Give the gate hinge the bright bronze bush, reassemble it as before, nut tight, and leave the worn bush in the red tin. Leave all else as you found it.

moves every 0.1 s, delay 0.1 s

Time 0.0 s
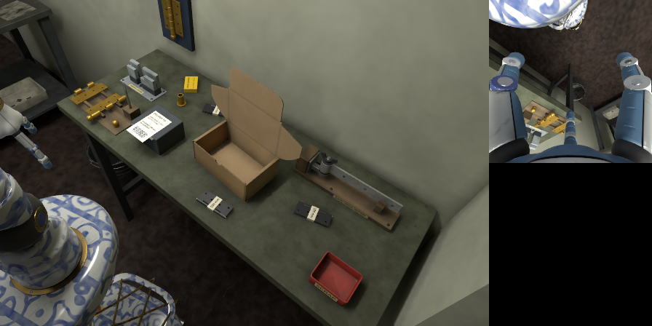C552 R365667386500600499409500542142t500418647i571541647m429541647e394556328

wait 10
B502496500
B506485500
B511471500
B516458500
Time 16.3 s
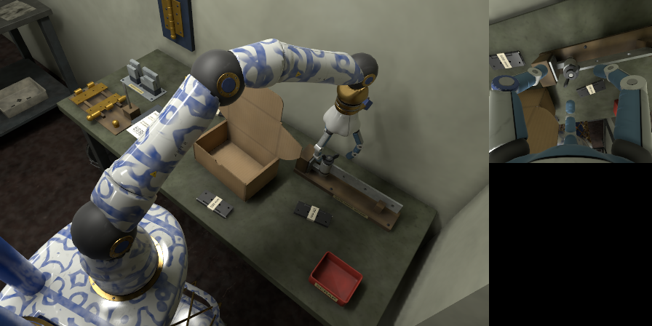C552 R565670398500600500512500401079t500453647i541524646m459524646e491591368

R500510500500502500500t500512488i489494488m511494488
R500511500500502500500t500511493i496498499m504498499
R500511500t500509498i489494497m511494497
R500511500t500497502i497498496m503498496
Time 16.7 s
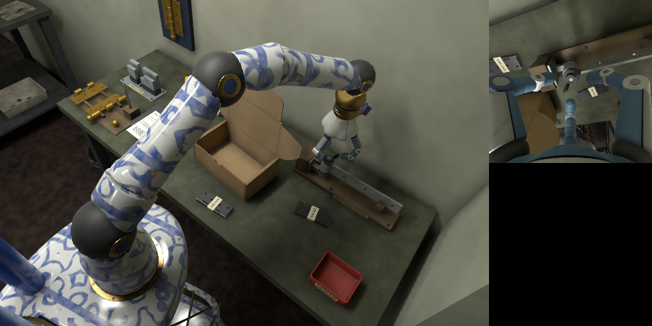C552 R565674398500600500509500400051t500467635i530517636m470517636e492592368

R500512500t500495500i499499495m501499495
R500512500t500497497i502501497m498501497
R500510500t500503496i499500498m501500498
R500506500t500507499i490495495m510495495
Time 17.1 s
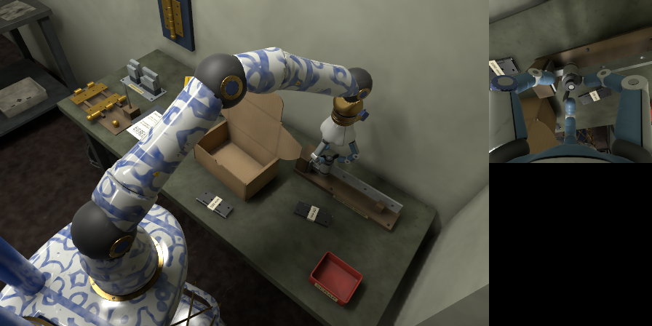C552 R565679398500600500509500400047t500466635i526515633m474515633e493594369

Rt500499502i501500500m499500500
Rt500500499i503501501m497501501
hold
Rt500503498i498499501m502499501
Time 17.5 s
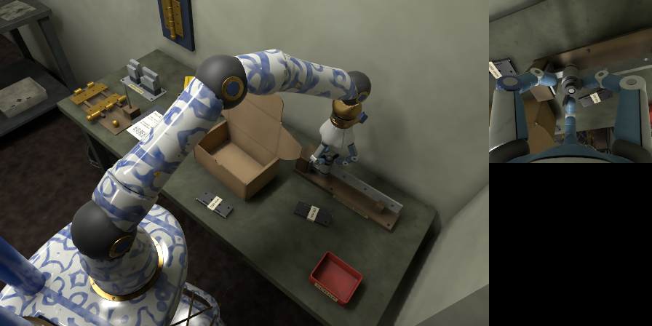C552 R565681398500600500509500400042t500469635i524514632m476514632e493595369

Rt500503500
Rt500506500i496498500m504498500
Rt500505500i496498500m504498500
Rt500504500i496498500m504498500
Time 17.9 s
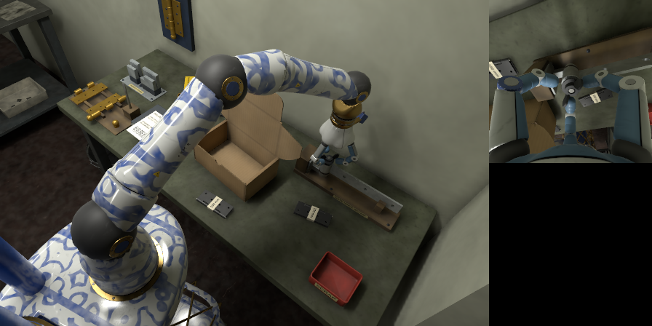C552 R565681398500600500509500400037t500473633i523513633m477513633e493595369

Rt500503500i496498500m504498500
Rt500503500i496497500m504498500
Rt500503500i496497500m504497500
Rt500504500i500499500m500499500
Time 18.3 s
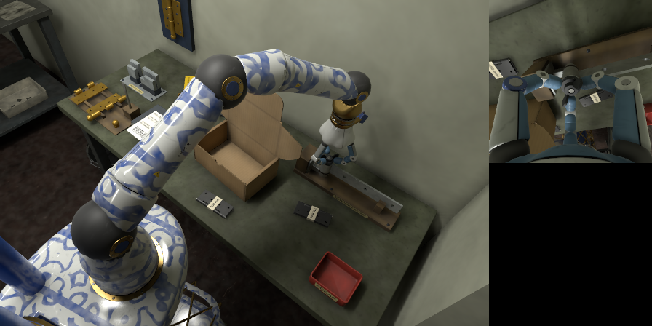C552 R565681398500600500509500400027t500478633i518511633m481511633e493595369

Rt500504500i500500499
Rt500500499i497499498m503499498
Rt500502497i493496496m507496496
Rt500504496i490494494m510494494
Rt500506497i489494494m511494494
hold
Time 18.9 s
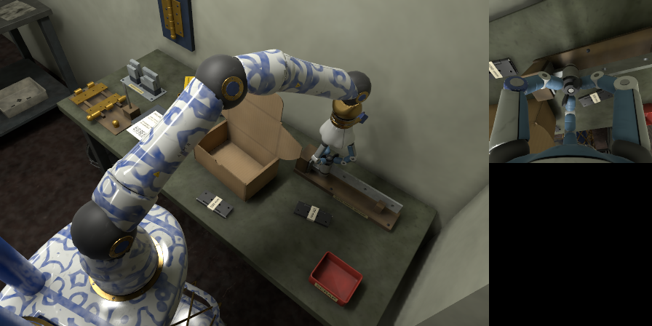C552 R565681398500600500509500400026t500479632i518510633m481510633e493595369

R500497500500498500500
R500495500500494500500t500506496
R500494500500492500500
R500494500500492500500
R500493500500492500500
